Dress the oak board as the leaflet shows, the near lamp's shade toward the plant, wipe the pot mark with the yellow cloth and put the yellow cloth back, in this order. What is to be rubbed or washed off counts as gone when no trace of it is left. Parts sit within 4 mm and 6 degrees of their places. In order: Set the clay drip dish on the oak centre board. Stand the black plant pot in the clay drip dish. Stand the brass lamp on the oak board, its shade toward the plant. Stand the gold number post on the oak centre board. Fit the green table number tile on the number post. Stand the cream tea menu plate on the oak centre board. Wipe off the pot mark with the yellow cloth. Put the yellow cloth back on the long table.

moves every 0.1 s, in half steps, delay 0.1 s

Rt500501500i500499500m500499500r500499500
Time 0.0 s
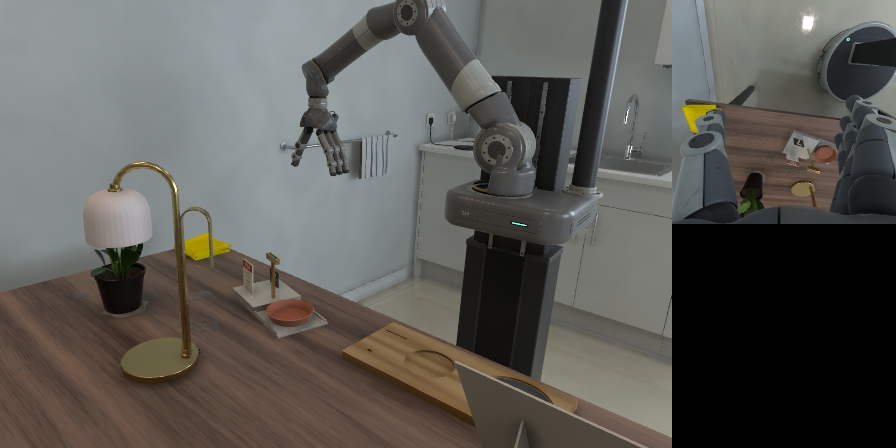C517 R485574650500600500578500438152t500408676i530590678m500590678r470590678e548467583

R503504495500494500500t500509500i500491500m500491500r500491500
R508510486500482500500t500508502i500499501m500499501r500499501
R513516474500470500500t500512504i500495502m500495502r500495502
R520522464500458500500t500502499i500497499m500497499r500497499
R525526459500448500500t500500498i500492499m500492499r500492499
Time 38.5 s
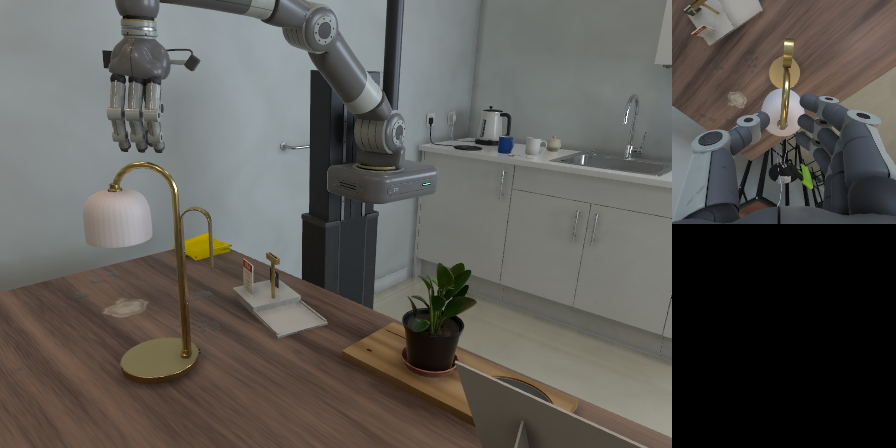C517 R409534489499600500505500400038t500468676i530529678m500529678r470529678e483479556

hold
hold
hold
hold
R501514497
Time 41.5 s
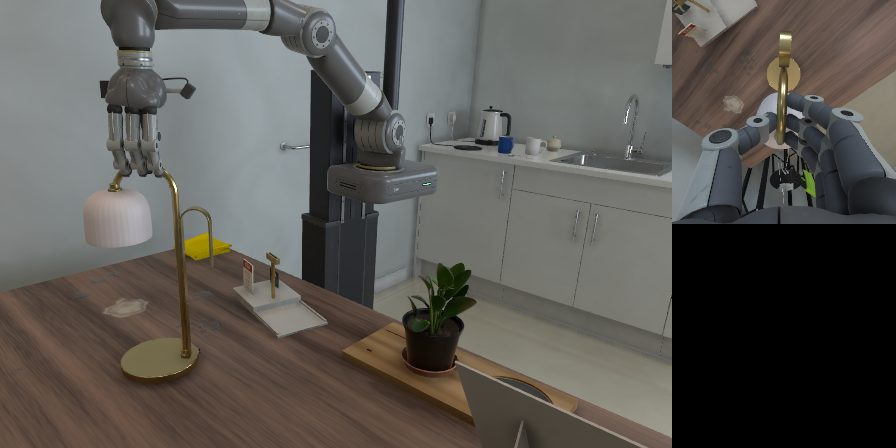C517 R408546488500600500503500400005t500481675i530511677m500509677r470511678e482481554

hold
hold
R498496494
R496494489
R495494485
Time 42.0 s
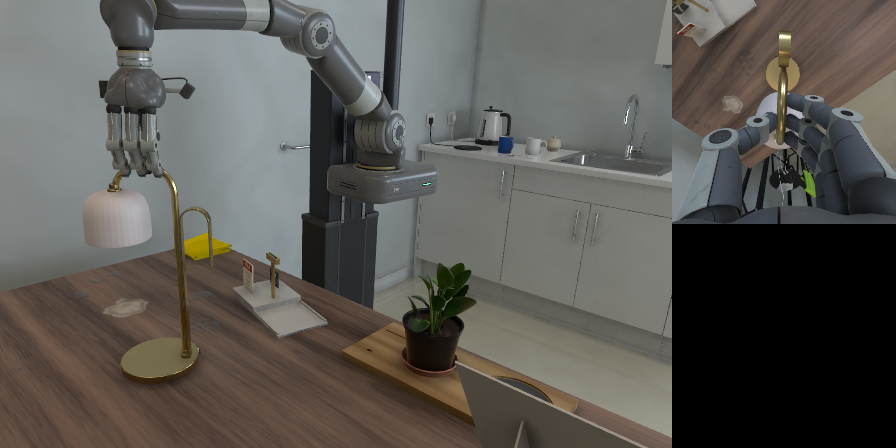C517 R408546487500600500503500400005t500481675i530511677m500509677r470511678e481482554

R497494484
R498492486
R499488492
R503484497
R508478498
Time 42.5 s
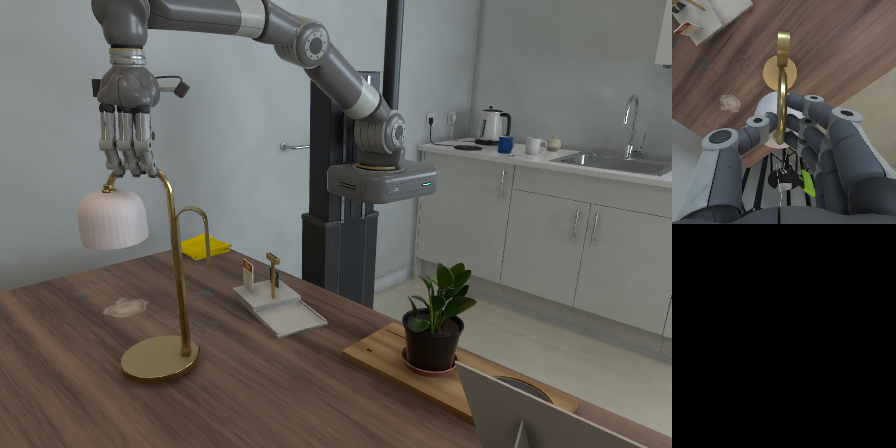C517 R407546484500600500503500400005t500481675i530511677m500509677r470511678e479487551

R517472494500502500500
R527474491
R536470488501504502500
R546470485501506502500
R556472480500506500500
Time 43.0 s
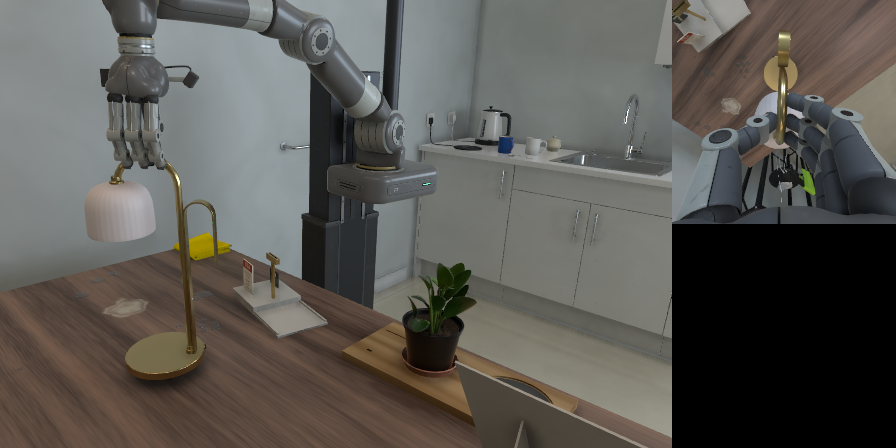C517 R413540481500600500500500400005t500481675i530511678m500509677r470510678e482485551

R564480477502506499500
R575482472502508499500
R583486469500510500500m500489495r500485493
R588488467501510502500
R593492468503510501500
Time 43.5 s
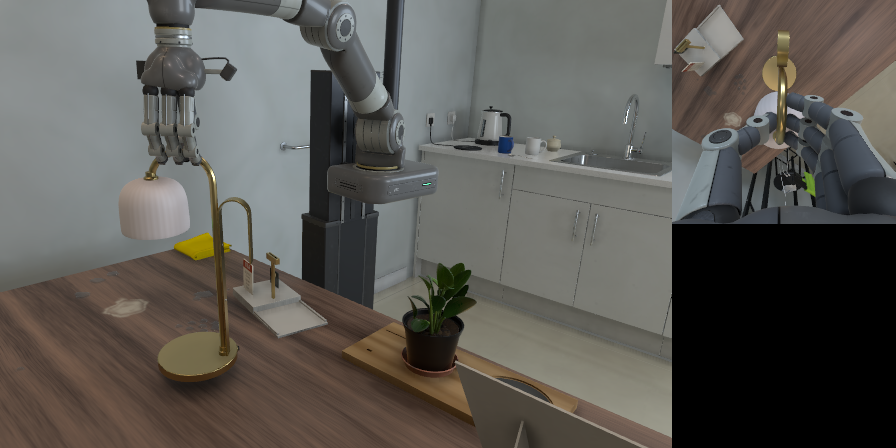C517 R432537473500600500492500400005t500481675i530511678m500509677r470510678e493477550

R594494466502510499500
R592494466500512500500
R593492468500512500500
R595492467500512500500
R594494465500510500500
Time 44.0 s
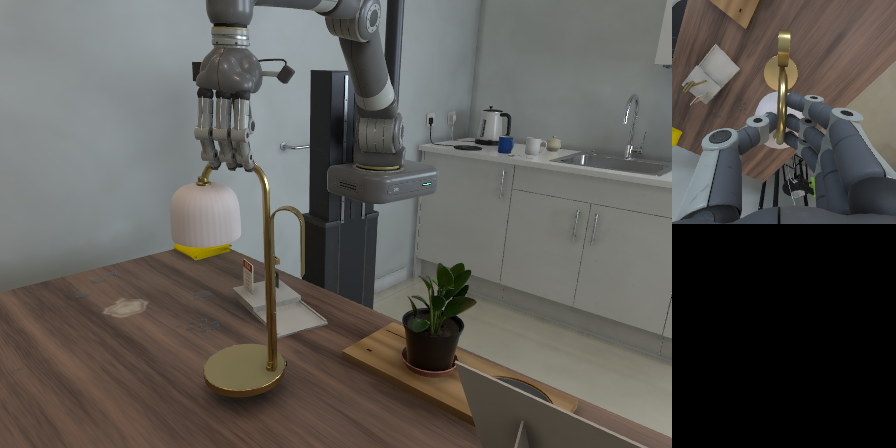C517 R458537463499600500481500402005t500481675i530511678m500509677r470510678e507472549

R592494466502510499500
R593490468502512499500
R595488467500512500500
R595488469501512502500
R593490470501512502500
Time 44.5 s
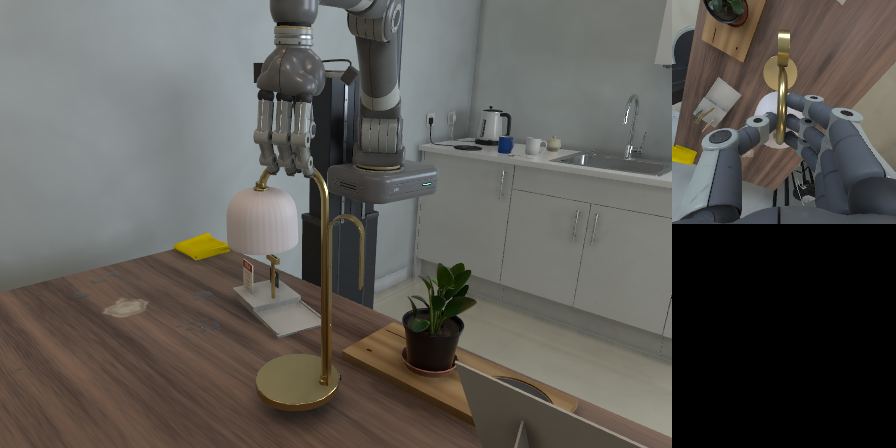C517 R484537454499600500470500404005t500481675i530511678m500509677r470510678e518472546

R593490470500510500500
R593488470500510500500
R594486472500512500500
R594486474502512499500
R594486478502512499500
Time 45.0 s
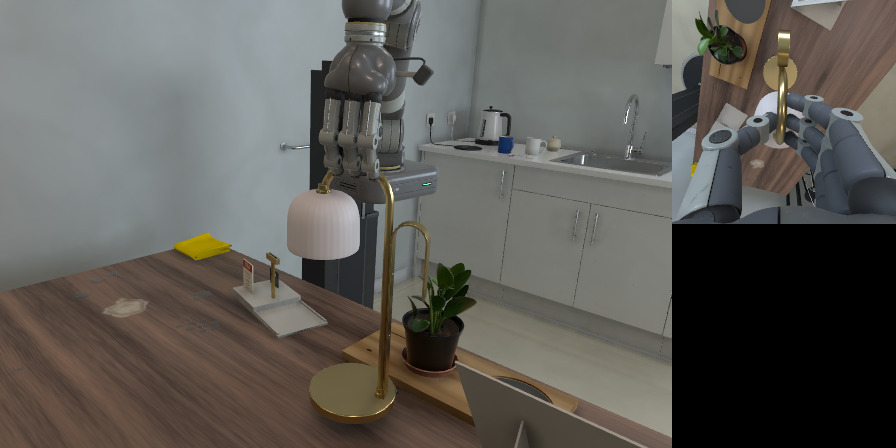C517 R510536445499600500460500408005t500481675i530511678m500509677r470510678e528475542

R594486480500512500500r500484492
R596484486500512500500
R598484490500512500500
R597488494500512500500
R595490501502512499500
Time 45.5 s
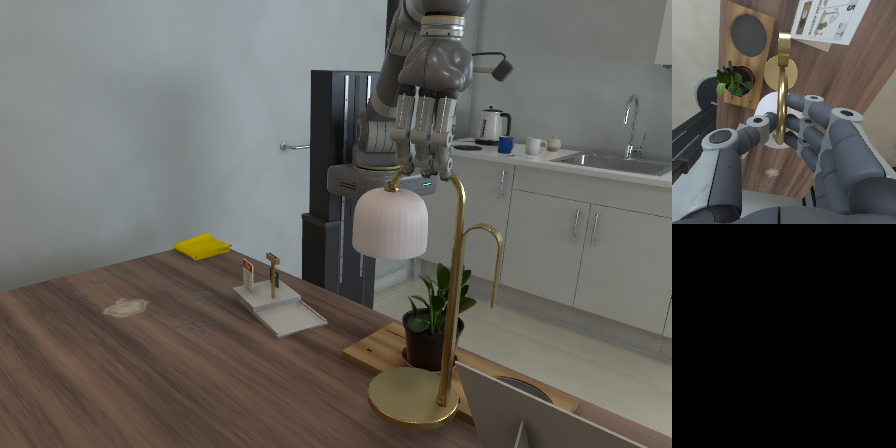C517 R537533440498600500449500414005t500481675i530511678m500509677r470510678e539482537

R594492512502512499500
R592494519500512500500
R588496526500512500500
R583498530502512499500
R573500531502510499500
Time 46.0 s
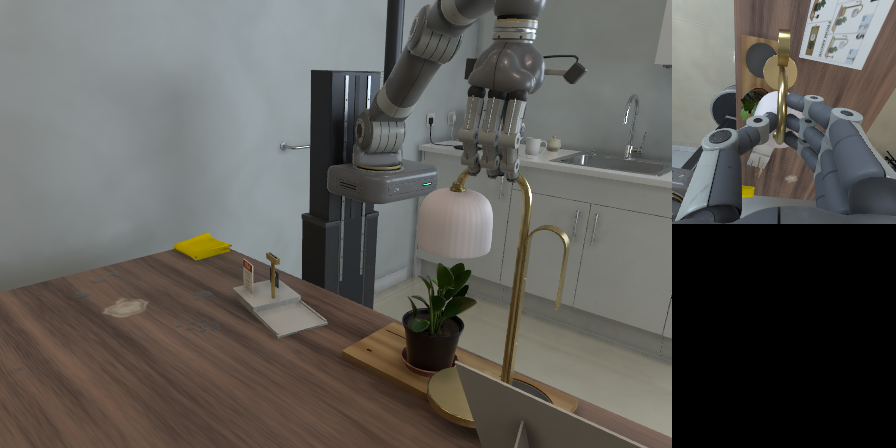C517 R562534443498600501439500420005t500481675i530511678m500509677r470510678e550482539

R563502532502508499500
R552500531500508500500
R543500530500506500500
R534502527502504499500
R524500522502504499500
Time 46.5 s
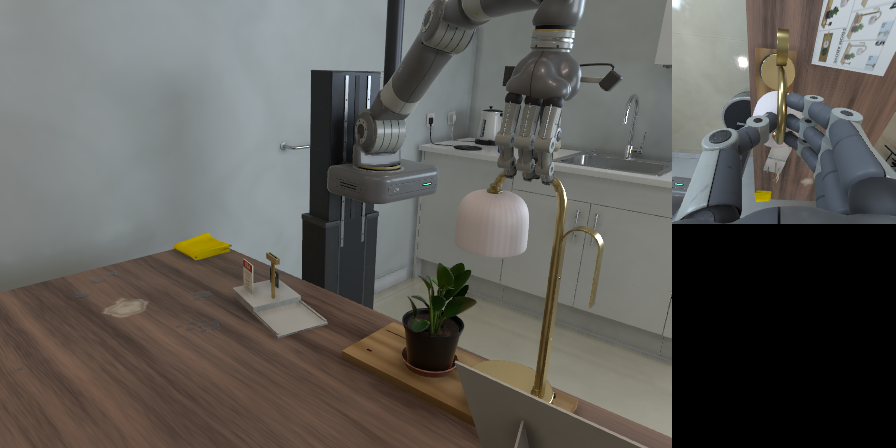C517 R578536451499600501434500425005t500481675i530511677m500509677r470510678e558477546

R516498516
R508496512502502499500
R504494507
hold
hold
